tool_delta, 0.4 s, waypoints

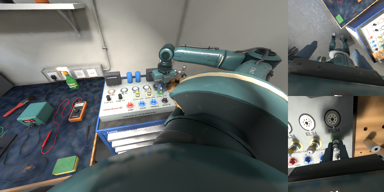R 100 367 432, 0 100 1, 96 0 27, 19. L -344 -33 25, 0 100 0, 65 0 76, 110. Base. Head -49 44. Camera 458, 0 70 71, 100 0 0

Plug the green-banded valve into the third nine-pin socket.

R500500499500500501516 L500500500 B500500500 E501500
